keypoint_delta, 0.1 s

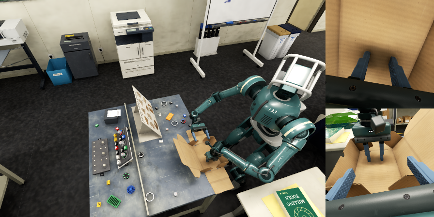R 314 1153 753, 24 25 -94, -95 -16 -28, 105. L 368 1234 619, -2 100 8, 96 0 28, 39. Base. Camera 2009, 1 73 68, 100 -1 0

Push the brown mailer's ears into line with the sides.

R491514497502490500509514502 L501513499506500503497501501 B500500500
